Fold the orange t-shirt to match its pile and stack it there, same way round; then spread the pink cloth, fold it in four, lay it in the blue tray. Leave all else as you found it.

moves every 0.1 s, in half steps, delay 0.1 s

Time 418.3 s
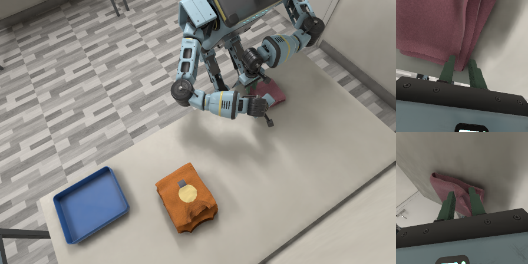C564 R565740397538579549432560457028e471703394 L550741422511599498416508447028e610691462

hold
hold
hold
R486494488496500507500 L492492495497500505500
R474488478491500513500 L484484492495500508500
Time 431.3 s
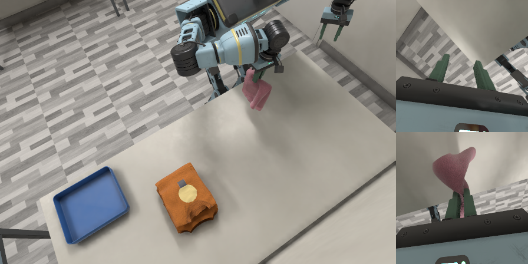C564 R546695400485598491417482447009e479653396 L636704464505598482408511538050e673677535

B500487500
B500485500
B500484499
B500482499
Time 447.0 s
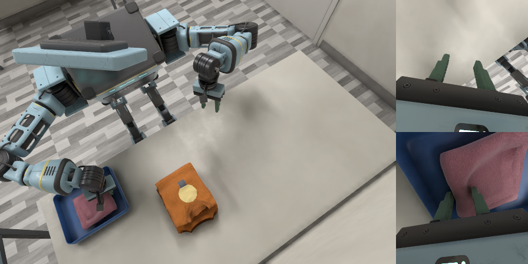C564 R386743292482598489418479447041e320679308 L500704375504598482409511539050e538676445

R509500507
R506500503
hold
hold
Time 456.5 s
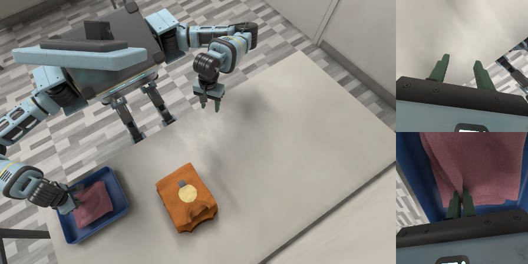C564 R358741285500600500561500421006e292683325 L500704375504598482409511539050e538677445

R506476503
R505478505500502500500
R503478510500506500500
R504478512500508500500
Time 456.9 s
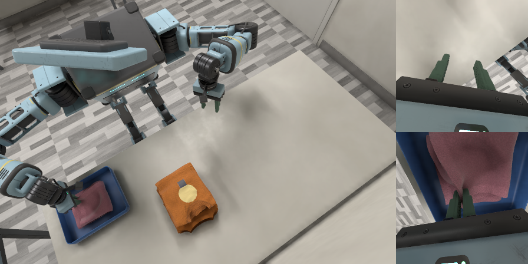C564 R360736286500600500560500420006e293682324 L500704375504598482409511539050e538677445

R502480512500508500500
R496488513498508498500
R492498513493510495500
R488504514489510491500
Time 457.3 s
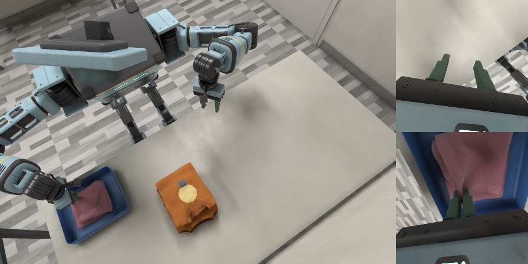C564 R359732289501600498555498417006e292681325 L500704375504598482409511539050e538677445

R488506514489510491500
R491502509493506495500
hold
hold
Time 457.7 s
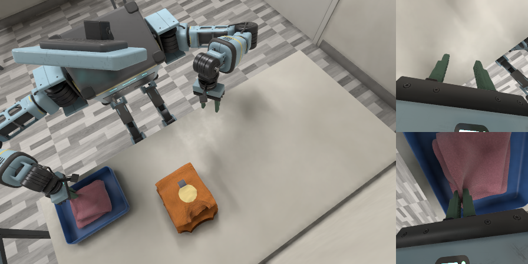C564 R357733291506599492551490414006e286682331 L500704375504598482409511539050e538677445

hold
hold
R497508494500500500500
R493516491502498502500
R491518491504496503500
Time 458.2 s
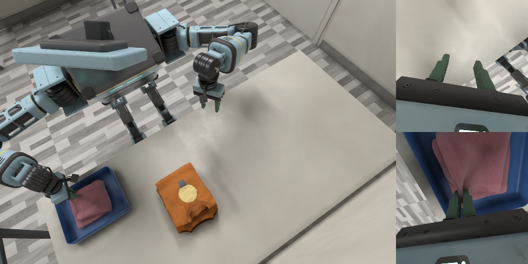C564 R357734291505600492551490415006e286682331 L500704375504598482409511539050e538677445

R493516491
R493516491502498502500
R493518491504498503500
R495518491504498503500
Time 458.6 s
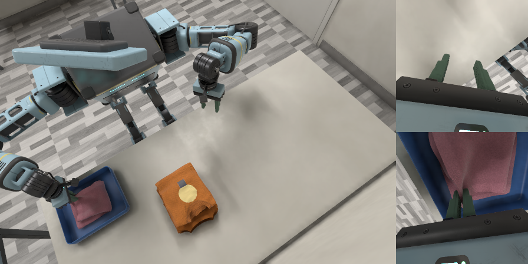C564 R355737289504600495553494416006e287683330 L500704375504598482409511539050e538677445

R497518492504500503500
R497518492504500503500
R497518492504500503500
hold
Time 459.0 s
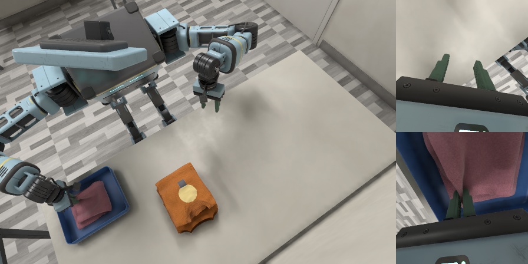C564 R354741287501600499554498416006e288683328 L500704375504598482409511539050e538677445

R500504498
hold
hold
hold
R497500504502500500528
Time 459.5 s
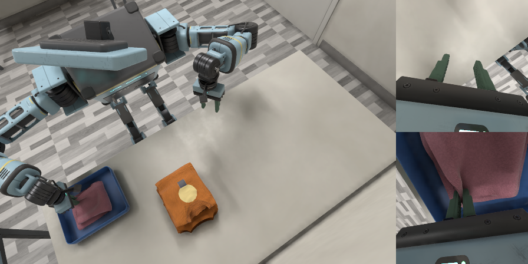C564 R354743286500600499554499416006e289683328 L500704375504598482409511539050e538677445

R495500507
R495500509
R495500509
R493500509
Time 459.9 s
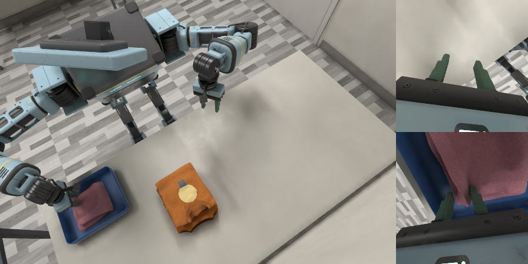C564 R353743288500600500554500416034e288683329 L500704375504598482409511539050e538677445

R493502509
R497502506
hold
R500500500
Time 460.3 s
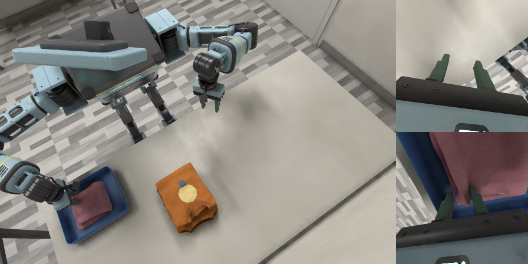C564 R352743289500600500554500416034e287683330 L500704375504598482409511539050e538677445

hold
R498498500
R496486503
R495474505
R497468504
R501466504
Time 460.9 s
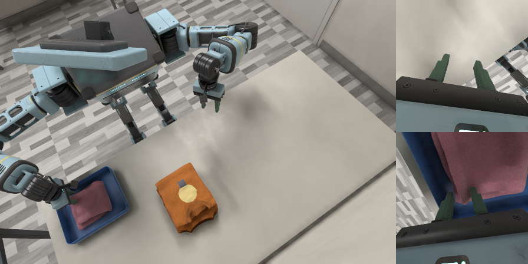C564 R351740290500600500554500416034e286683331 L500704375504598482409511539050e538677445

R502464502
R504464501
R504466499
R502470500
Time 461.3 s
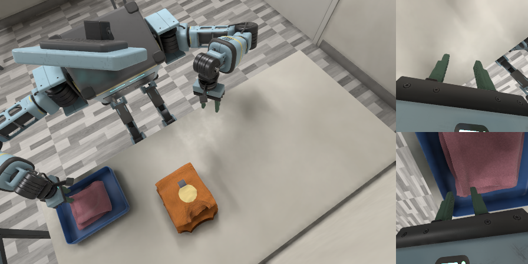C564 R352732290501600500554500416034e286682331 L500704375504598482409511539050e538677445

R502480500
hold
R500500500
hold
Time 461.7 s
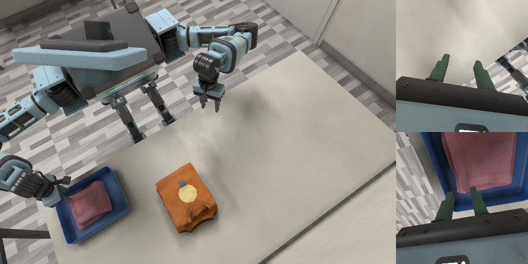C564 R352727290500600500554500416034e287682330 L500704375504598482409511539050e538677445

R500502500498500500466
R497510494
R494518489
R494522487
R496522488
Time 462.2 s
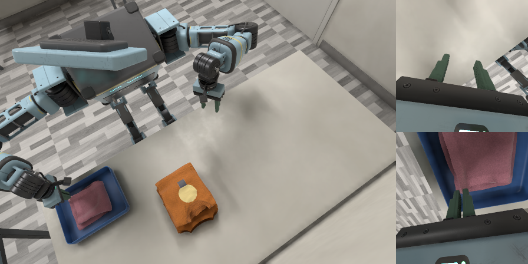C564 R352729289500600499554499416000e287682330 L500704375504598482409511539050e538677445

R497514494
R500504498
R500500500
hold
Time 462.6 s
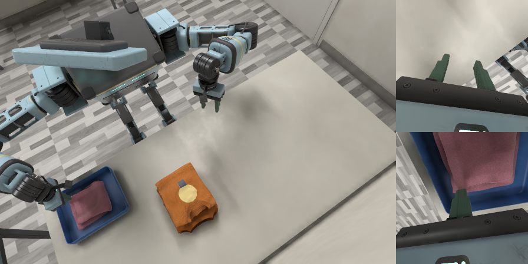C564 R351733288500600500554499416000e287682330 L500704375504598482409511539050e538677445

hold
R498508502
R499516504
R499520504
R497520504
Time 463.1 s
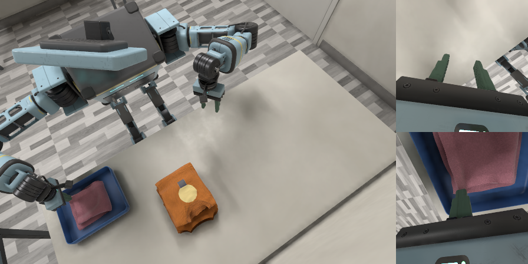C564 R351734288500600499554499416000e286683331 L500704375504598482409511539050e538677445

R497520504
R497520504
R497518504
R497518506
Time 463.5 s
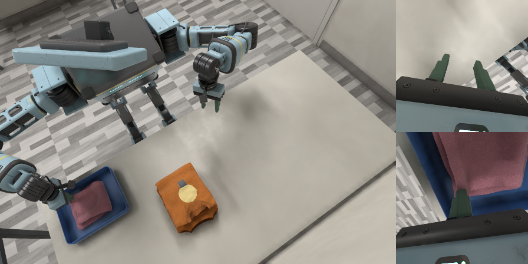C564 R350739289500600499554499416000e286683332 L500704375504598482409511539050e538677445

R497518506502500500500
R497518504
R498512502
hold
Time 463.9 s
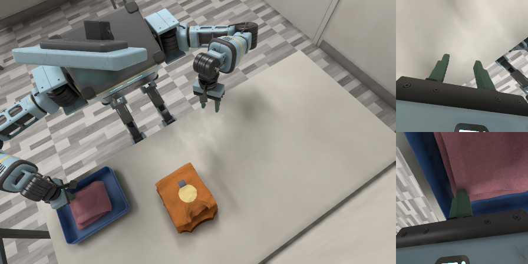C564 R349743290500600500554500416000e285684332 L500704375504598482409511539050e538677445

hold
R498478500
R498454500
R500446500
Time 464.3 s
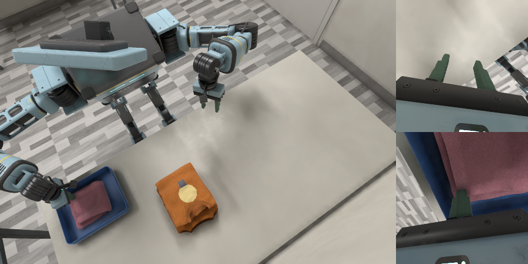C564 R349741290500600500554500416000e285684332 L500704375504598482409511539050e538677445

R500450500
R500470500
R500490500
hold
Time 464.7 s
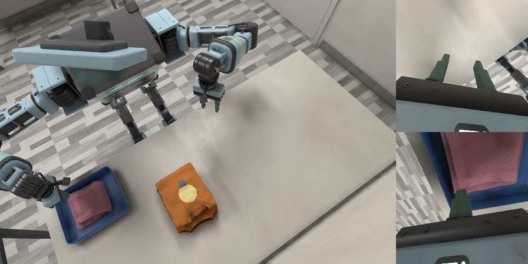C564 R349731290500600500554500416000e285682332 L500704375504598482409511539050e538677445

hold
R512470500498500500540
R524442501498500500540
R531432502500500500540
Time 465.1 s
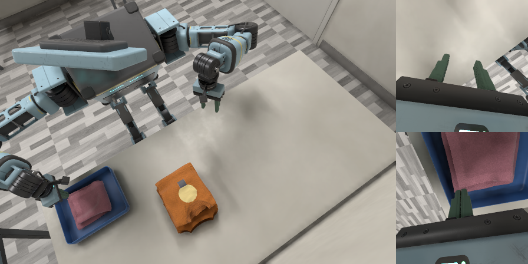C564 R351727290500600499554499416008e285682332 L500704375504598482409511539050e538677445

R533436502498500500540
R541440503496500499540
R547442504496500497527
R549444504493500495500e533478475
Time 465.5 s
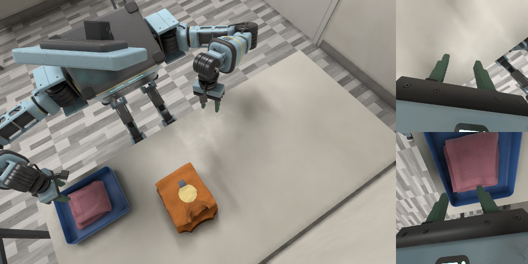C564 R359713291501600497554497416065e291680326 L500704375504598482409511539050e538677445

R545448502494500497500e529476478
R527468502
R508492501
hold
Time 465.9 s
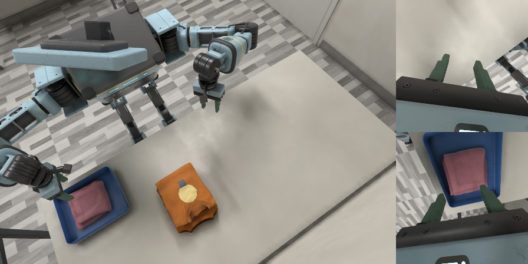C564 R367704292503600494554493416071e298675321 L500704375504598482409511539050e538677445

hold
R500500500
hold
hold
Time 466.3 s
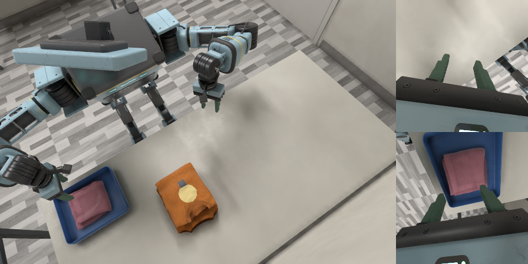C564 R367704292503600494554493416071e298675321 L500704375504598482409511539050e538677445

hold
hold
hold
hold
